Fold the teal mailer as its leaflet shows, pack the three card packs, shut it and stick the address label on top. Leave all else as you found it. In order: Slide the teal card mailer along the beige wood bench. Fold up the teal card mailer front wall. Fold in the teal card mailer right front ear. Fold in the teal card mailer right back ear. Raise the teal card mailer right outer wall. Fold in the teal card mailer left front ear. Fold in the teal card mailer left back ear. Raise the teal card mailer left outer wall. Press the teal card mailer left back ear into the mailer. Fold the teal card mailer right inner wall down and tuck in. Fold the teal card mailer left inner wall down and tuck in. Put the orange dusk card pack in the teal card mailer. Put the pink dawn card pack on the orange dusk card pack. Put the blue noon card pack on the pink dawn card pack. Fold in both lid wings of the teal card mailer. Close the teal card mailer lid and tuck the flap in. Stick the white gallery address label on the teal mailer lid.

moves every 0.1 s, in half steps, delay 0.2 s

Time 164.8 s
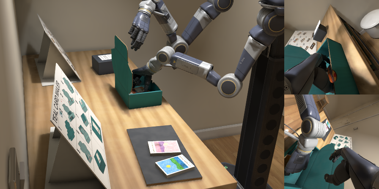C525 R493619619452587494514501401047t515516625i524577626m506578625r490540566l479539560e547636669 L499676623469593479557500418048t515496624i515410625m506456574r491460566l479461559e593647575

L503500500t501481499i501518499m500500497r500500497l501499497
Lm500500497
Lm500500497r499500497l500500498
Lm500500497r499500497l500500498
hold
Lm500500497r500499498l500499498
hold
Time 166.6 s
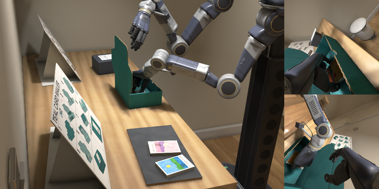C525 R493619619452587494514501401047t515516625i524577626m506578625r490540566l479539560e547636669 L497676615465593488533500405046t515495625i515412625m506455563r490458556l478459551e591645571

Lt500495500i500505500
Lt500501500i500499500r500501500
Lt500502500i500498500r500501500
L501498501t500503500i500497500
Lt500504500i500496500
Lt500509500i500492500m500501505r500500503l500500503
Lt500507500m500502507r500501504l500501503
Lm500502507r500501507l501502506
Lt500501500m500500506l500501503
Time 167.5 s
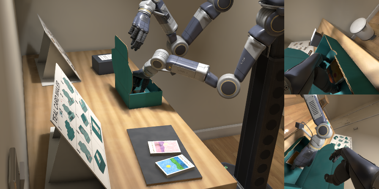C525 R493619619452587494514501401047t515516625i524577626m506578625r490540566l479539560e547636669 L497676615465593488532500405057t515502625i515404625m506456564r490458557l478459552e590645571

Lm500499504r500500504l500500503
Lm500499503l500500502
L504494498r500500502
L511464502499500507500
L520432505496500513500l500500501
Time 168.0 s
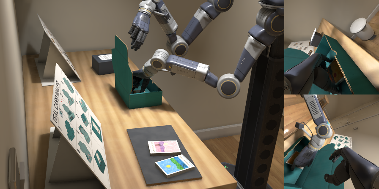C525 R493619619452587494514501401047t515516625i524577626m506578625r490540566l479539560e547636669 L496676615465593488532500405063t515506625i515401625m506456573r491459564l478460558e590645571

L526418504495500514500
L527420497494500513500
L526442465496502510500l501501501
L526470429497506506500
L526490408499506501500
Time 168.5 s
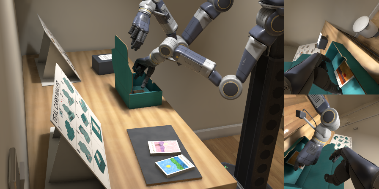C525 R493619619452587494514501401047t515516625i524577626m506578625r490540566l479539560e547636669 L501659616455588485532500405063t515506625i515401625m506456574r491459566l478460559e593646570

L526500399500506500500
L524504398500506500500
L524504401500506500500
L524502401499506499500
L524504401499506499500
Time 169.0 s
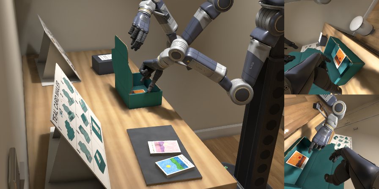C525 R493619619452587494514501401047t515516625i524577626m506578625r490540566l479539560e547636669 L508656591452586487527501404063t515506625i515401625m506456574r491460566l479461560e601649565

L523504400500506500500
L523504400500506500500
L524504401499504499500
L524504401499504499500
L523504400499506499500
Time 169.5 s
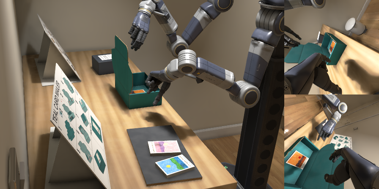C525 R493619619452587494514501401047t515516625i524577626m506578625r490540566l479539560e547636669 L514657563450586490521501402063t515506625i515401625m506456574r491460566l479461560e604649560

L524504401500506500500
L524504401500506500500
L524502401499506499500
L524502401499506499500
L524504401500504500500
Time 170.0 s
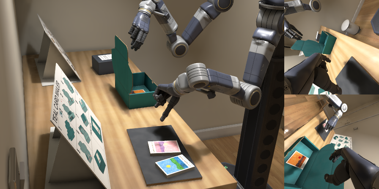C525 R493619619452587494514501401047t515516625i524577626m506578625r490540566l479539560e547636669 L520659535450586493516501401063t515506625i515401625m506456574r491460566l479461560e602645551

L523504402500504500500
L522502410499506499500
L514500445
L506498484
hold
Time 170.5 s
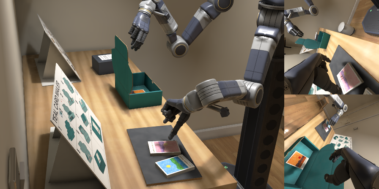C525 R493619619452587494514501401047t515516625i524577626m506578625r490540566l479539560e547636669 L526660508450586496510501400063t515506625i515401625m506456574r491460566l479461560e599637536

hold
hold
hold
hold
hold
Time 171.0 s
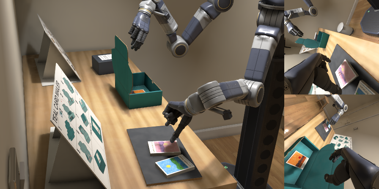C525 R493619619452587494514501401047t515516625i524577626m506578625r490540566l479539560e547636669 L527660505450587495510500400063t515506625i515401625m506456574r491460566l479461560e599636534

L502498504
L500498506
hold
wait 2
L496522499
L491546495
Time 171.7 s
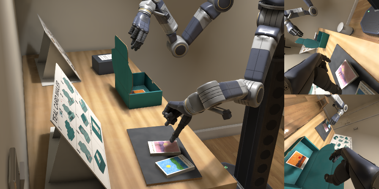C525 R493619619452587494514501401047t515516625i524577626m506578625r490540566l479539560e547636669 L527660506450587495510500400063t515506625i515401625m506456574r491460566l479461560e599636535

L490550496
L493542499
L497534500500498500500
L499528501
L499516501
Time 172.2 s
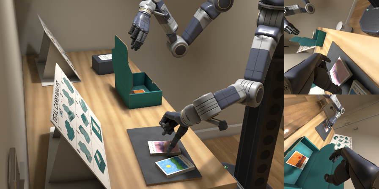C525 R493619619452587494514501401047t515516625i524577626m506578625r490540566l479539560e547636669 L525669505450587495510500400063t515506625i515401625m506456574r491460566l479461560e598636535

hold
L501498501499500501500
hold
Lt500497500i500504500
Lt500496500i500505500
